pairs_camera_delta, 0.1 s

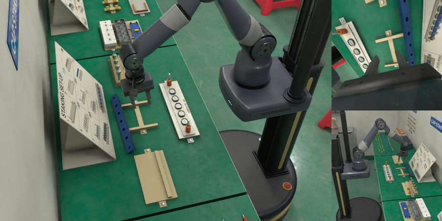R -92 -29 1447, 11 68 73, -95 28 -11, 48. Base. Camera 1925, 0 -71 -71

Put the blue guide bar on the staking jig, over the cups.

position x=-48 y=-10 z=+10 rotation rx=+0.7 ry=+0.7 rz=-1.4 | base forward=+0 left=+0 turn_left=+0.0
